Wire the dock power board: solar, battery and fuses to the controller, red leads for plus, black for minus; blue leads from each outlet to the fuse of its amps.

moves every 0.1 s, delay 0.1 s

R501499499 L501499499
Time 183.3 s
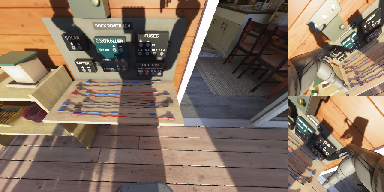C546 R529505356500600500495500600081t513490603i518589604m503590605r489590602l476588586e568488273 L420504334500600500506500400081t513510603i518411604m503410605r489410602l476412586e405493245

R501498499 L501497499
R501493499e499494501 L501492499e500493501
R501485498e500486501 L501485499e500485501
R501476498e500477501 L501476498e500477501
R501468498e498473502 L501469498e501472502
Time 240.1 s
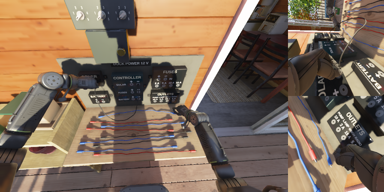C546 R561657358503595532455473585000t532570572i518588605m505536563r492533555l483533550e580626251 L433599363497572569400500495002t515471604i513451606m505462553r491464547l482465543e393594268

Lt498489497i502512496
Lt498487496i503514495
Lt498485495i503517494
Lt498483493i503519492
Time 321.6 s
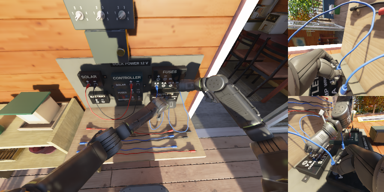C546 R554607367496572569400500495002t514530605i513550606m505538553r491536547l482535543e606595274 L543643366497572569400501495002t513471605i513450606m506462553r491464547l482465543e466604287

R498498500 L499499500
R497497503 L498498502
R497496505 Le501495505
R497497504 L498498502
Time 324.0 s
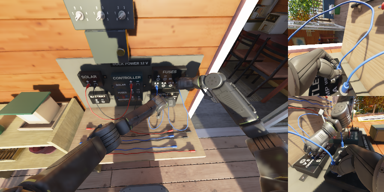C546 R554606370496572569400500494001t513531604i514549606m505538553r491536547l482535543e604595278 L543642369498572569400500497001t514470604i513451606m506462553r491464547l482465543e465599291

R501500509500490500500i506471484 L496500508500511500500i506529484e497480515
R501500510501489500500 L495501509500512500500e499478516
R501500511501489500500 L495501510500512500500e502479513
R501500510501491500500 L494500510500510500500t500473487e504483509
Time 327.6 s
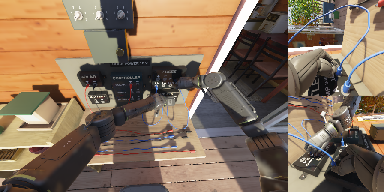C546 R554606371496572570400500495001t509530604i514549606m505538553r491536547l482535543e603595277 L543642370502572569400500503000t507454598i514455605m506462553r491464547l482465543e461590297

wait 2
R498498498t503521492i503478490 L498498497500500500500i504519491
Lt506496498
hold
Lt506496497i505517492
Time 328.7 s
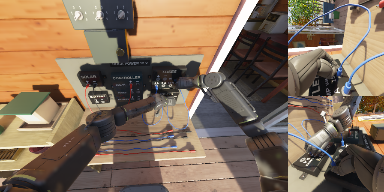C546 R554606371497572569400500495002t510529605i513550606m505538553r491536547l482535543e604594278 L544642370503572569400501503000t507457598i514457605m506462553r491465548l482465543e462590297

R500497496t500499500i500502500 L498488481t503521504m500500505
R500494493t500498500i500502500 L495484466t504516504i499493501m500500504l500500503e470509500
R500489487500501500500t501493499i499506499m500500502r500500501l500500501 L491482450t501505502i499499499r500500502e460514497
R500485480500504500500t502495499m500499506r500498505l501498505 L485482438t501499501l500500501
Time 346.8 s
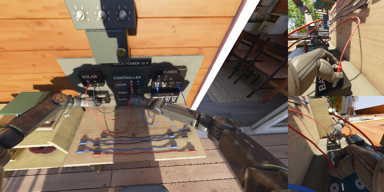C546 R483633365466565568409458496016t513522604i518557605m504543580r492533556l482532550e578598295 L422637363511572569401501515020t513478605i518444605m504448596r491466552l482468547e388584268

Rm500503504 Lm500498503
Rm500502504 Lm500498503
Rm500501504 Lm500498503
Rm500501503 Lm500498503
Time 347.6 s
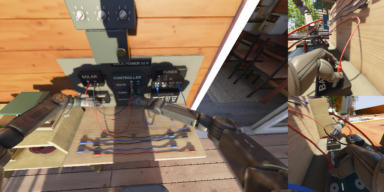C546 R482633365466564569410458496019t513522604i518557605m504550592r492533556l482532550e578601293 L423637363511571570401500515023t513478605i518444605m504441604r491466552l482468547e388584267

R500504494517508501500m500502504 L502503492519493499500
R501505494520510501500m500502504 L502503491522492499500
R502506494522511501500t500501500m499502504 L503504491523491499500
R502507495522511501500m499503504 L502504492524491499500
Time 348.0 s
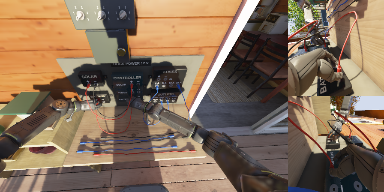C546 R482634364470554579410457495021t513521604i518557605m504552597r492533556l482532550e574611285 L423638362507559580400499509024t513478605i518444605m504440605r491466552l482468547e386587261

R502507495522511501500m500503504 L503505492524491500500e513540468
R502507495521510501500m500504504 L502505493523492500500e520546468
R501507495519509501500m500504503 L501505493521492500500e527548470
R501505495514507501500m500504503 L499503494515494500500e524538476
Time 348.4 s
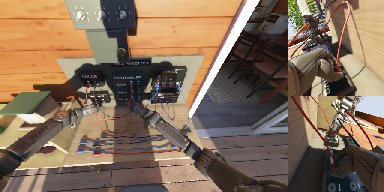C546 R482635363479534592410457495022t513522604i518557605m504556602r492533556l482532550e565622272 L424639361500538593400499501024t513478605i518444605m504440605r491466552l482468547e388598252

R501503496 Le517524485
Rm500501501
R501500499502501500500 L500500498502499500500
hold
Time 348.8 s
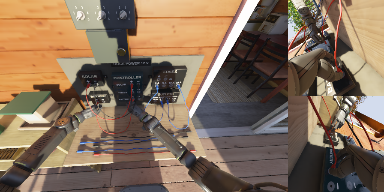C546 R483636363484523596410457495024t513522604i518557605m504560605r492533556l482532550e559626266 L423639360495525597400500495024t513478605i518444605m504440605r491466552l482468547e394607246

hold
L501499499
hold
hold
Lt501491500i500507500m500508501
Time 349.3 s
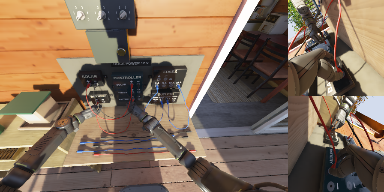C546 R483636363485522596410458495024t513522604i518557605m503560605r492533556l482532550e559626266 L423639360495525597400500495024t513478605i518444605m504440605r491466552l482468547e395608245

Lt501487499m499507501
Li500507500m500508500
Li500508499m500510498
Lt500497500m500509498
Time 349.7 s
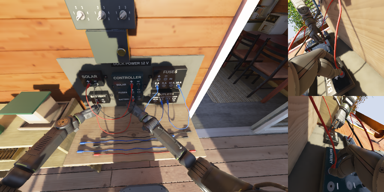C546 R483636363485522596410458495024t513522604i518557605m503560605r492533556l482532550e559626266 L423639360495525597400500495003t514467604i518452605m503450605r491466552l482468547e395608245

Lt500496500m500506499
Lt499494499i499506498m501508498
Lt499492498i499507497m501510496
Lt499491496i499508496m501512494
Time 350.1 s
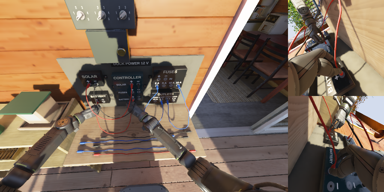C546 R483636363485522596410458495024t513522604i518557605m503560605r492533556l482532550e559626266 L423639359495525597400500495001t514468605i518455605m503453606r491466552l482468547e394608245

Lt499488495i499508496m501513492
Lt499487494m501513492
Lt499484493m501513492
hold
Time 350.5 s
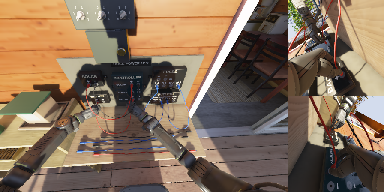C546 R483636363485522596410458495024t513522604i518557605m503560605r492533556l482532550e559626266 L423639360495525597400500495000t513469605i517458604m503455605r491466552l482468547e394608245

hold
hold
hold
Rt501507500i500493500m500492500
Rt501512499m500492501
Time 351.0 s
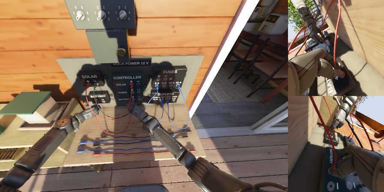C546 R483636363485522596410458495021t513524604i518555605m503558605r492533556l482532550e559626266 L423639360495525597400500495001t512469604i517459603m506454605r491466552l482468547e394608245

Ri500493500m500492500
Ri500492499m500490499
Rt500503500m500491498
Rt500504500
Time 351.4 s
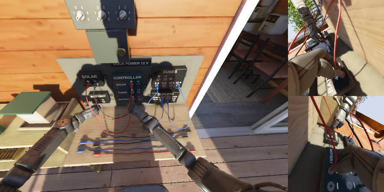C546 R483636363485522596410458495002t514532604i518545605m503548605r492533556l482532550e559626266 L423639360495525597400500495001t512469604i517459603m506454605r491466552l482468547e394608245

Rt500507499m500491496
Rt499509498m501489495
Rt499511497i499498499m501487493
Rt499512496m501487492
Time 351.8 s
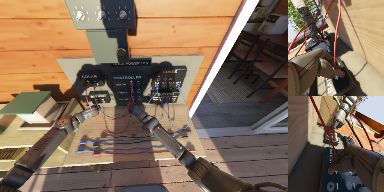C546 R483636363485522596410458495000t514533605i518544605m503547606r492533556l482532550e559626266 L423639360495525597400500495001t512469604i517459603m506454605r491466552l482468547e395608246

Rt499513495
Rt499514494i500498500m504487492
hold
hold
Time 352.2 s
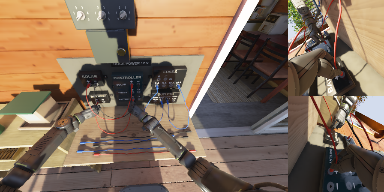C546 R483636363485522596410458495000t513535604i517543605m500546605r492533556l482532550e559626266 L423639360495525597400500495001t512469604i517459603m506454605r491466552l482468547e395608246

R503500501 L499499501
R505500502 L498499503
R506500504 L497498505
R506500505t496501499i500501500m503495498 L497499507t499492499i502496502m498503498e505504506
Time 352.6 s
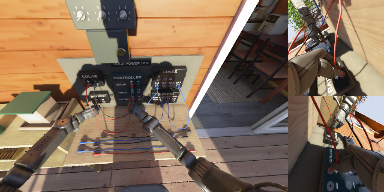C545 R483636363484521596410458495000t514535604i517543605m500547605r492533556l482532550e560626267 L423639360496525597400500495001t512470604i517459603m506454605r491466552l482468547e395608246

R505501508t496500499m503492497 L497499509t500488498i503494503e507505507
R503501509t495500499i500502500m503489495 L498500511t501485496i503493503m499503499e509506508
R502501509t496503498i501502500m503488494 Lt502482494i500498500
Rt497508497i501502499m503488493 L500500509t502483493i499502499
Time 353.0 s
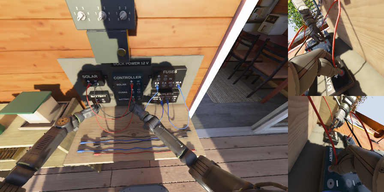C545 R484636365485521596410458495003t513529605i518545604m502545605r492533556l482532550e560625269 L422639362495525597400500495000t515463604i519452606m504449606r491466552l482468547e396609248

Rt497513496i501500499m502487492 Lt499487493i498507497
hold
Ri499498501m498499499 Lt494508501m500507498
Rm498498499 Lt492512502i498507498m499506498
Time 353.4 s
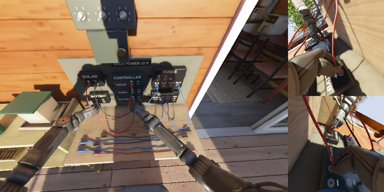C545 R484636365485522596410458495004t513528605i519545604m504544604r492533556l482532550e560625269 L422639362496525597400500495000t516461603i519451606m504448606r491466552l482468547e397609248

Ri498495500 Lt491514502m499504499
Rm499495499 Lt491509502i499501500m499501500
Ri499491497m500494499 Lt495501501i500498501
Rm502493498 Lt497501501m499502499
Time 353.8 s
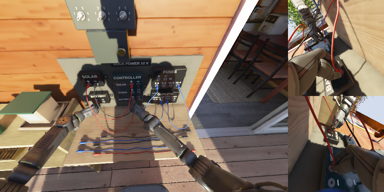C545 R484636365485522596410458495003t512530605i517546606m502544605r492533556l482532550e560625268 L422639363495525597400500495010t506476606i517455605m503451606r491466552l482468547e397609249

Lt499500500i500501500
Li499502499
Ri501500499m501499498
Rm501500497 Lm499502499
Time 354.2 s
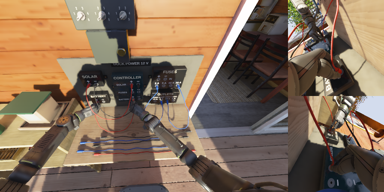C545 R484636365485522596410457495002t513530605i517545605m503544605r492533556l482532550e560625268 L422639363495525597400500495010t505476606i517454605m502452605r491466552l482468547e397609249

Li499501500
R499498504t497511496m501496497
R498496503m501493497 Li499500500
R498495503m500491498
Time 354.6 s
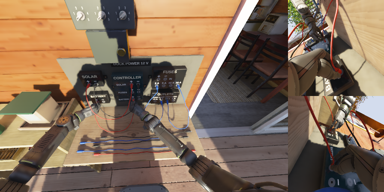C545 R484636365485522596410458495003t513531605i519547605m504547603r492533556l482532550e560625268 L422639363495525597400500495010t505476606i516453606m500452605r491466552l482468547e397609249

R498494502 Lm501502499
R498494501
R498495500i500498499m500497499 Li499501500
Ri500498499m500497498
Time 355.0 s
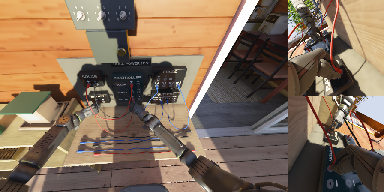C546 R484635364485522596410458495002t513532604i519548605m503545605r492533556l482532550e560625267 L422639363495525597400500495011t505476606i516453606m501453605r491466552l482468547e397609249

Rt497509497i500498499m500495497
Rt497507498m500493496
Rt497505498i500497498m501493496 Li499502499
Rt498503499
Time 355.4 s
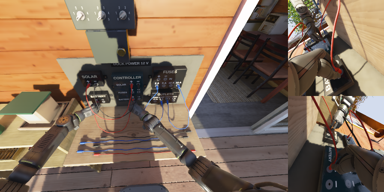C546 R484635364485522596410458495000t512535603i520550606m503541602r492533556l482532550e560625267 L422639363495525597400500495011t505476606i515452606m501453605r491466552l482468547e397609248

Ri500497498m500503502
Ri500498499m500506503 Lt501503500i499498500m499495500
Rm499509505 Lt504504499i499493500m499493499
Ri500498499m499511505 Lt504502499i499493500m500493499
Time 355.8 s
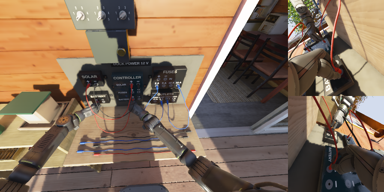C546 R484635364485522596410458495000t512536603i521551605m504542603r492533556l482532550e560625267 L422639363495525597400500495014t505477606i513450606m500450604r491466552l482468547e397609248

Rm499511505 Lt503500499i499493500m499492500
Ri500498498m500510505 Li501496500m500493501
Li503499500m502495501
Ri500499499m501489495 Li504501500m503498501
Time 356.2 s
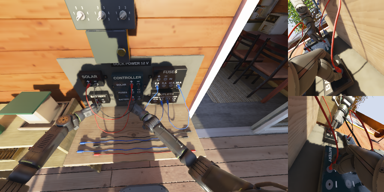C546 R484635364485522596410458495003t511537603i521551604m503553608r492533556l482532550e560625267 L422639363495525597400500495023t509478604i513443606m500441604r491466552l482468547e397609248

Ri500500499m500490495
Rm500488494 Li502500500
Rm501486493 Lm501500500
hold
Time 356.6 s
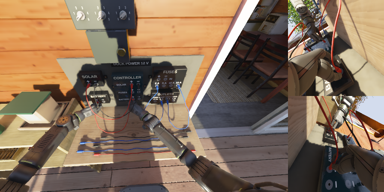C546 R484635364485522596410458495000t511536603i522552603m503545604r492533556l482532550e560625267 L422639363495525597400500495023t509478604i517443606m503440605r491466552l482468547e397609248

Rt500502499i500499499m501496498
hold
hold
Ri500500499
Rt499496501i501505499m500509503
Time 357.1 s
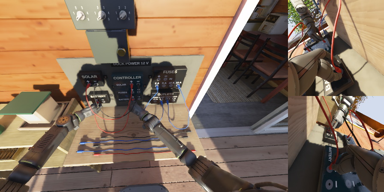C546 R484635364485522596410458495000t512535603i522552603m504540602r492533556l482532550e560625267 L422639363495525597400500495024t509478604i517443606m503440605r491466552l482468547e397609248

Rt498487501i500507499m500508501
Ri498507499m500508500
R501499499i499505500m500508500
Ri498500502m500510501
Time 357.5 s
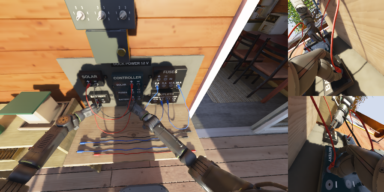C546 R483635364485522596410458495017t510524604i521559601m504549603r492533556l482532550e560625267 L422639363495525597400500495024t509478604i517443606m503440605r491466552l482468547e397609248

Ri498495501m500511502
Ri497494501m500507501
Ri498497501
hold
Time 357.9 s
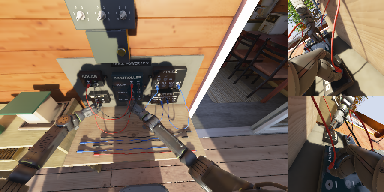C546 R484634364485522596410458495023t510522604i519555603m504560605r492533556l482532550e560625267 L422639363495525597400500495024t509478604i517443606m503440605r491466552l482468547e397609248

Ri499501502
hold
Ri500501501
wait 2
R500500498 L501499498
R500501497 L501498496
R499503496 L501498494e503505494
R499503495 L501498493e504506493
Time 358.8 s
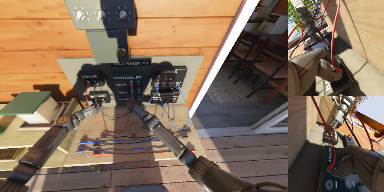C546 R483635364485522596410458495024t510522604i518557605m504560605r492533556l482532550e560626266 L422639362495525597400500495024t509478604i517443606m503440605r491466552l482468547e397609247

R499503495 L501498493e505507493
R499503495 L501498494501499500500
hold
L501499497
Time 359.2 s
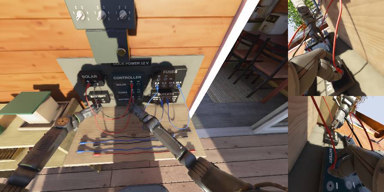C546 R483636363485522596410458495024t510522604i518557605m504560605r492533556l482532550e559626266 L422639361495525597400500495024t509478604i517443606m503440605r491466552l482468547e398611245

hold
hold
hold
Lt502487499i501507500m500507501
